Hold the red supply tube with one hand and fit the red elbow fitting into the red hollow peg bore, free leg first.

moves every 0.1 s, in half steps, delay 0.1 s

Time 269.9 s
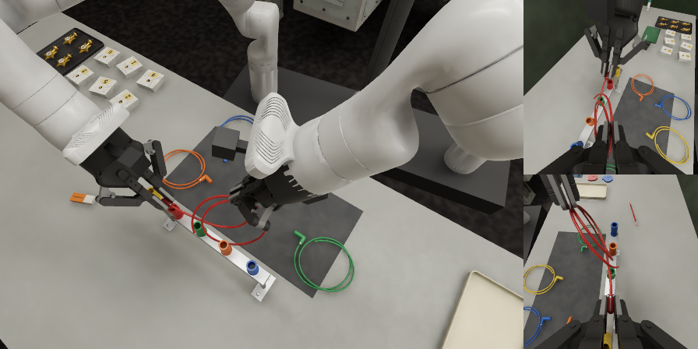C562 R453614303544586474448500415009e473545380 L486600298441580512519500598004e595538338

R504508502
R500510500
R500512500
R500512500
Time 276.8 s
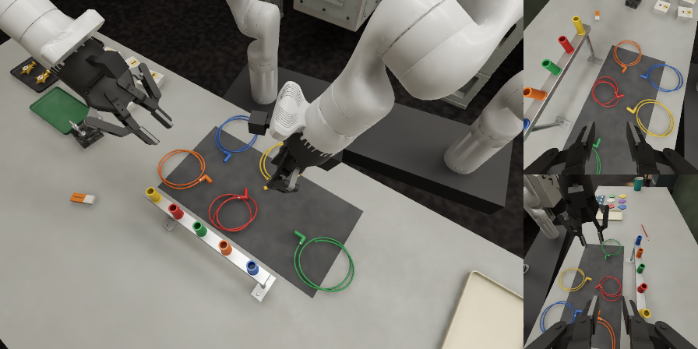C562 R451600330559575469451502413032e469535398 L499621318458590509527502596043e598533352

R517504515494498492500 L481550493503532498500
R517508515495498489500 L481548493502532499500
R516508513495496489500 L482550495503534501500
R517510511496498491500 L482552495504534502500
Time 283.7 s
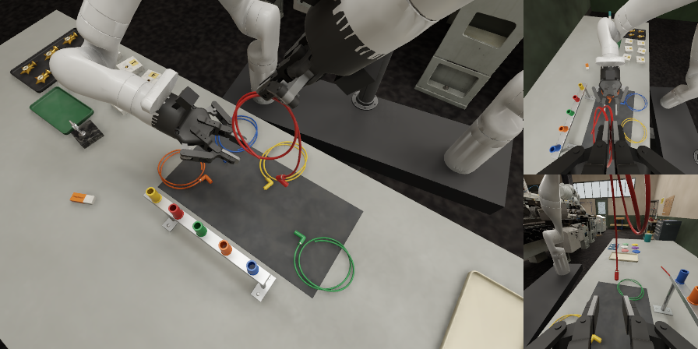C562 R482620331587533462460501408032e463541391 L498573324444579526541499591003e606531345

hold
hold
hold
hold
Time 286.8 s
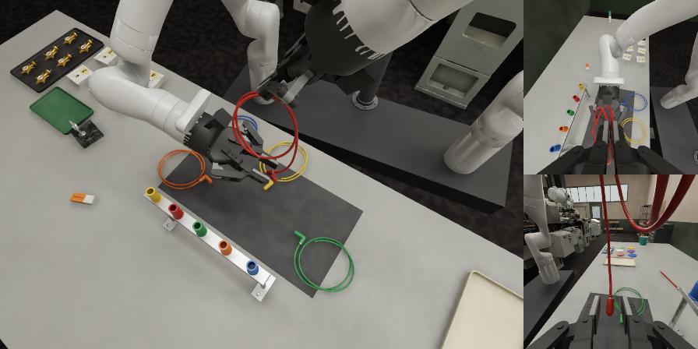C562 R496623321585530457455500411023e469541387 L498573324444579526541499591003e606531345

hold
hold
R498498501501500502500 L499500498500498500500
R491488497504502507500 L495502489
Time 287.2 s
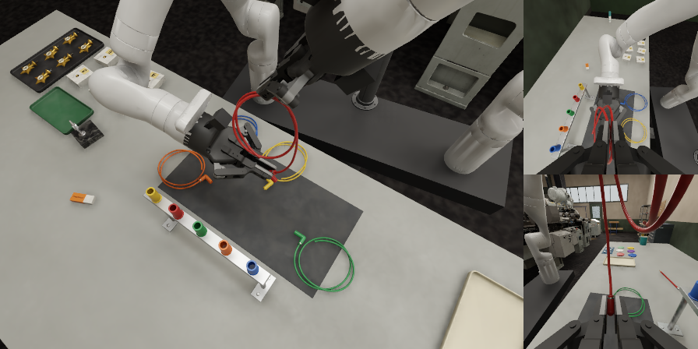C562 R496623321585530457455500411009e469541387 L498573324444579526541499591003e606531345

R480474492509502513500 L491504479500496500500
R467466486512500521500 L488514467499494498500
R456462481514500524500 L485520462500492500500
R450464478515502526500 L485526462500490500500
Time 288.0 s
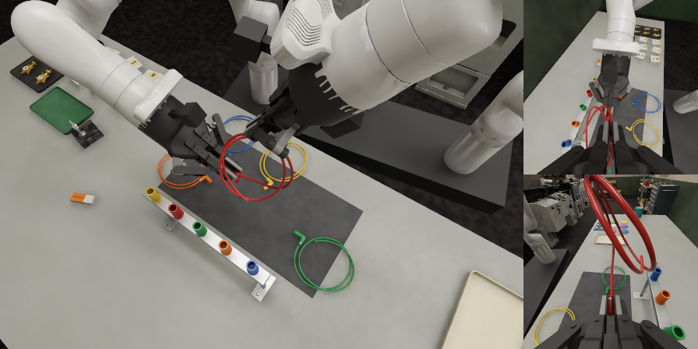C562 R479612314570561463452502413009e477535395 L493581311442579520532499595003e600534342

R437490474515504526500 L489540476498490501500
R437496474515504526500 L492542477498492501500
R439500473515502526500 L491540479500492500500
R446506476513502523500 L494536480500492500500
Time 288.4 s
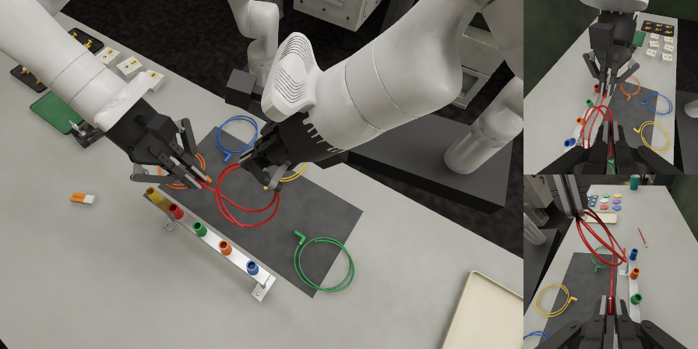C562 R465609309555578469449501414009e476538389 L491590306441579516525500597003e599535341

R452510479509502518500 L495534484499492498500
R466514484505502511500 L495528489499494498500
R475516490 L494522492500496500500
R487512494 L498512494
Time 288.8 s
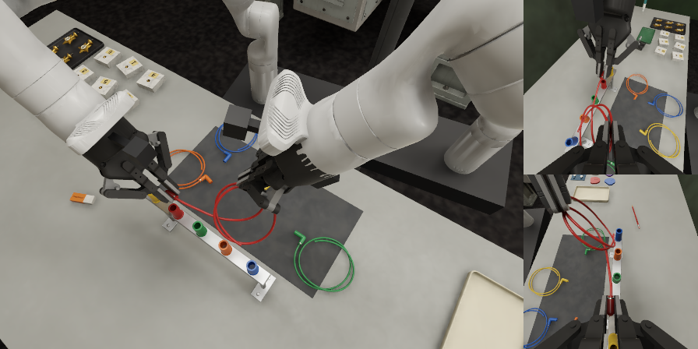C562 R455611304543587475448501415009e474543382 L489598302441580513520499598003e598536341

hold
hold
hold
hold
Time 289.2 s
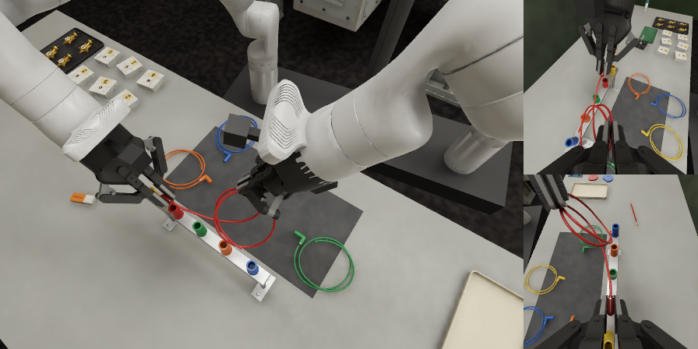C562 R453612304543587474447501415009e473544381 L489599301441580512519499598003e598536341

R502504499501500497500
R503508498502500492500
R502512496
R502510499
R503508501
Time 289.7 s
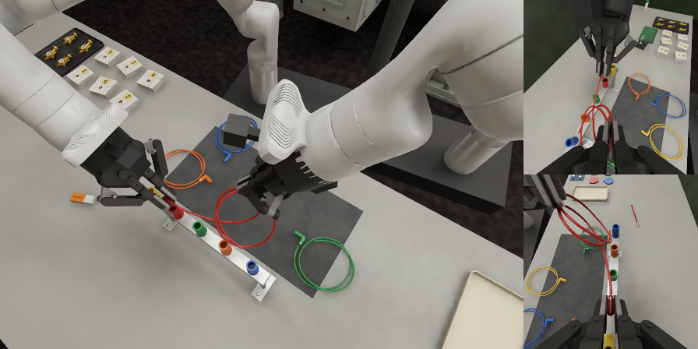C562 R453614303546585475447503415009e471545380 L489599301441580512519500598003e598536341

R500510500
R500512500
R502512499
R502510499
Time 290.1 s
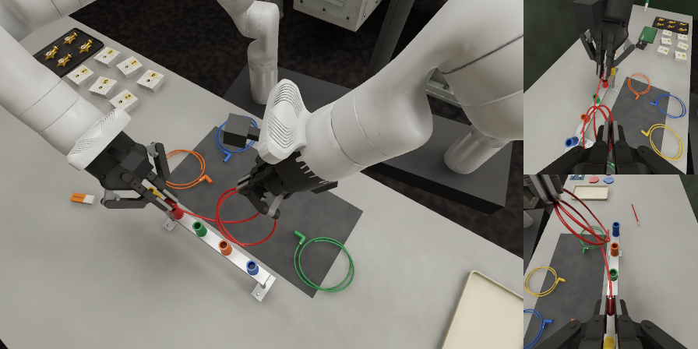C562 R453616303546585475448503415009e471545380 L489599301441580512519499598003e598536341

R500510500e504504492
R500512500
R500512500
R498510501
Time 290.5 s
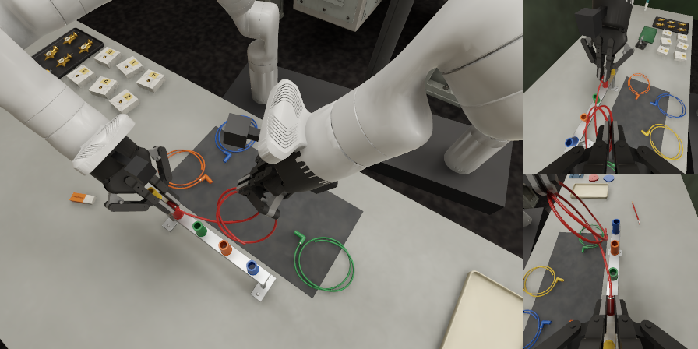C562 R454618303546585475448503415009e472546379 L489599301441580512519499598003e598536341

R500510500
R500512500
R500512500
R500510500
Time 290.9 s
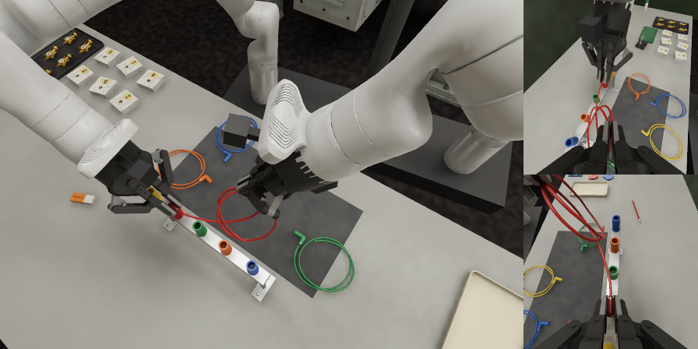C562 R454621303546585475447503415009e472546378 L489599301441580512519499598003e598536341

R500514500
R500518500
R500500500500500500500
R500500500502500499500
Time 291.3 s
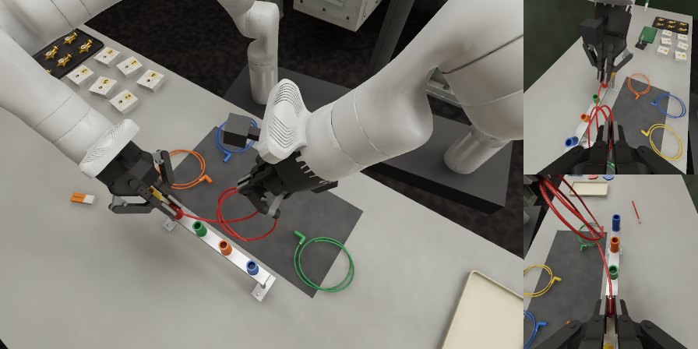C562 R454621303546585474448502415009e473546379 L489599301441580512519500598003e598536341

hold
hold
hold
hold
R500500500503500501500 L495518515500494500500
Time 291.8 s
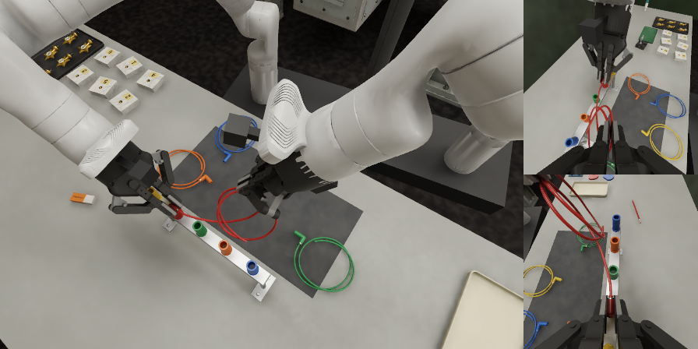C562 R454621303546585475448503415009e472546379 L489599301441580512519499598003e598536341

L494538530499488503500
R501500502500500500500 L489560545499484503500e509484557
L492572546498480504500e499486570
L491584542498478504500e496492563
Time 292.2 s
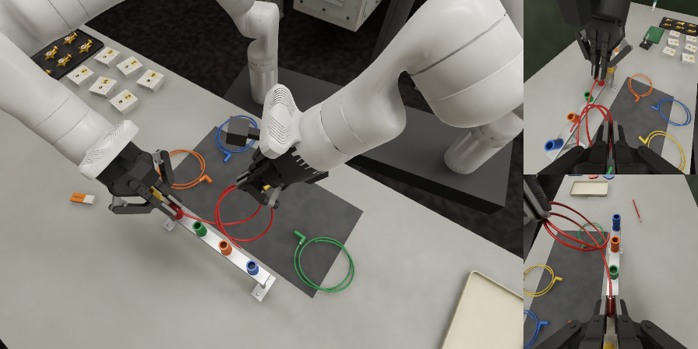C562 R454621303546585475448503415009e472546378 L487609308439579507510499599003e599533347

L495582532499476506500e497496543
L497582524499478506500e495500525
L497586521499480506500e489504512
L498578516500482507500e485506503
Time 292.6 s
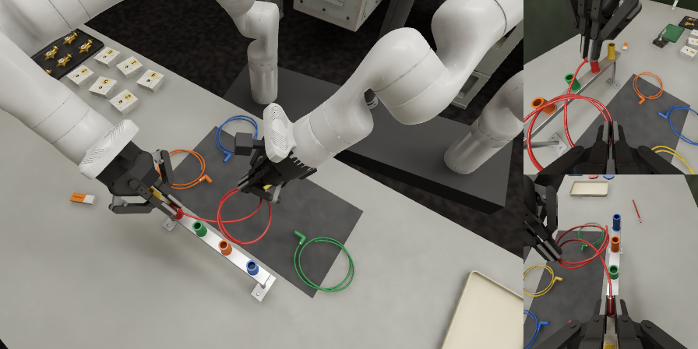C562 R454621303546585475448503415009e472546378 L486628315435576496494500600003e598533356

L499562510499486506529e488506496
L501538504499490503500e491504494
L501516502e495502496
hold
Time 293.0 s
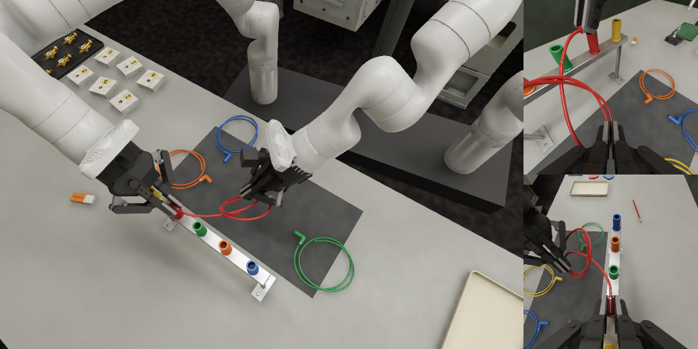C562 R454621303546585475448503415009e472546378 L486639317434574490484500599005e595534356

hold
hold
hold
L508490502
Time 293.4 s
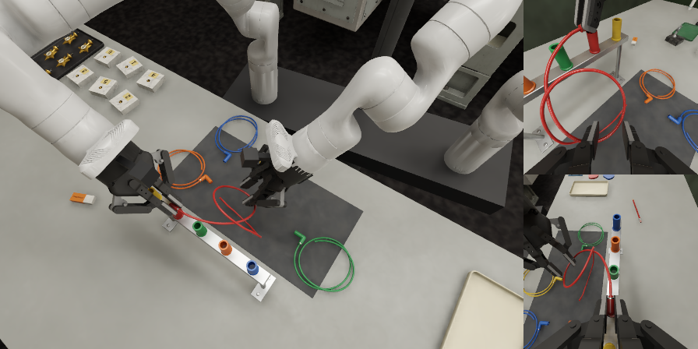C562 R454621303546585475448503415009e472546378 L486639317434574490484500599032e595534356

L524476503
L538456506
L553446511
L562440514
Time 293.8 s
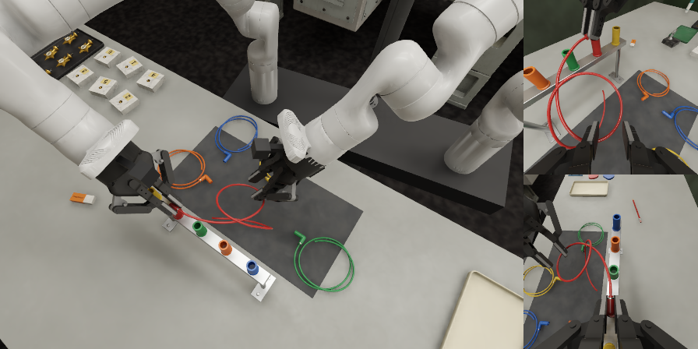C562 R454621303546585475448503415009e472546378 L492632318433574490484500599032e601531358

L564440513
L565442515
L568446515
L559454514
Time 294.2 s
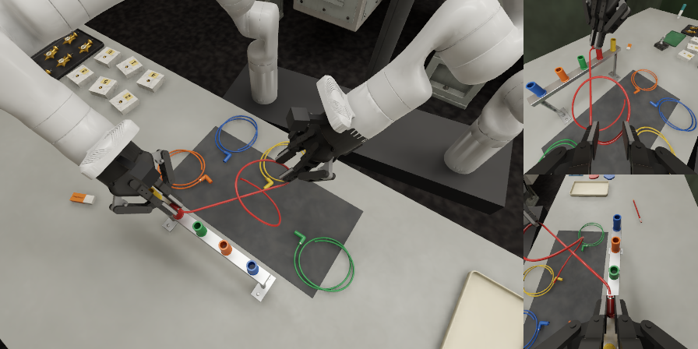C562 R454621303546585475448503415009e472546378 L506618321433573490485500599032e619525363

L545466511
L523478506
L509492503
hold
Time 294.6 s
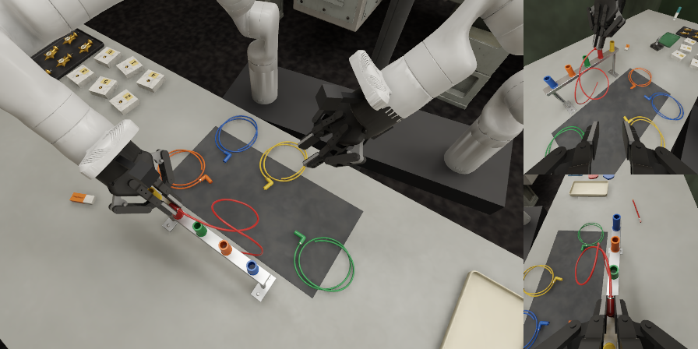C562 R454621303546585475447503415009e472546378 L515612323433574490484500599032e633523365

hold
hold
hold
hold
